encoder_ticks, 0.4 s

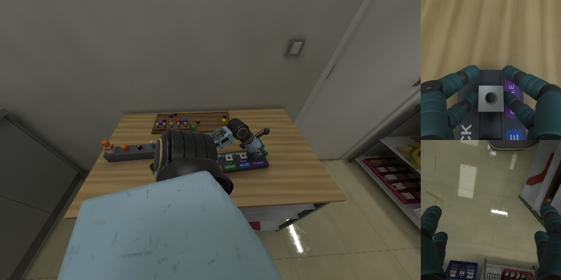R joints 128 50 -117 116 -67 83 149, 411 -181 273, 0 0 -100, 0 100 0, 112, tips 19 -66 131, 19 66 131, -19 66 131, -19 -66 131. L joints -24 26 30 121 47 -69 72, 426 419 76, 64 -8 -77, -13 -99 0, 26, tips 19 21 131, 19 -21 131, -19 -21 131, -19 22 132. Torso joints 719. Base. Head 74 47. Camera 74 77 618, 18 65 -73, 96 -27 0
3510,2614,716,3369,1287,2995,3745,112,19,-66,131,19,66,131,-19,66,131,-19,-66,131,1771,2348,2394,3424,2588,1268,2870,26,19,21,131,19,-21,131,-19,-21,131,-19,22,132,719,0,0,2048,2892,2586

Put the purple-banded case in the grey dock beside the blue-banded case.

3510,2614,716,3369,1287,2995,3745,112,19,-66,131,19,66,131,-19,66,131,-19,-66,131,1769,2340,2384,3407,2582,1288,2856,26,19,21,131,19,-21,131,-19,-14,129,-19,14,128,719,0,0,2048,2890,2585
